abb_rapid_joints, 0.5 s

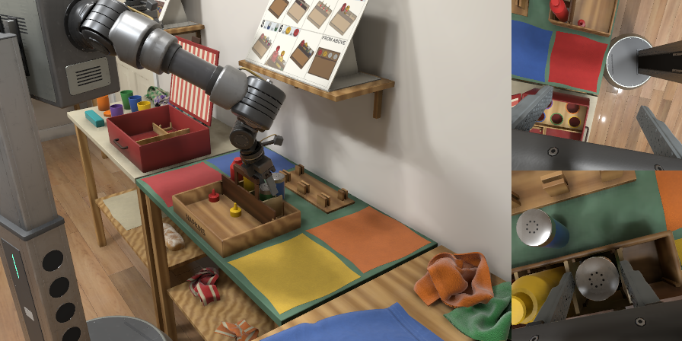R joints 41 59 -77 105 -47 -46 133, 445 -404 101, 34 -11 -93, -31 -95 0, 60. L joints 129 9 -110 124 -46 22 -78, 371 16 475, -5 -17 -98, -95 30 0, 110. Torso joints 920. Base. Camera -640 -1296 842, 68 59 -44, 64 -77 -3
T_ROB_R: MoveAbsJ [40.9,58.7,-77.1,104.5,-47.0,-45.6,132.9], vmax, fine, tool0;
T_ROB_R: g_MoveTo 59.8;
T_ROB_L: MoveAbsJ [128.6,8.5,-110.4,124.0,-46.1,22.3,-77.6], vmax, fine, tool0;
T_ROB_L: g_MoveTo 110.0;
Set_torso [919.5];
Set_base [0.0,0.0,0.0];

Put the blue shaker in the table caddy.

T_ROB_R: MoveAbsJ [42.7,60.0,-75.8,107.8,-52.4,-45.6,136.9], vmax, fine, tool0;
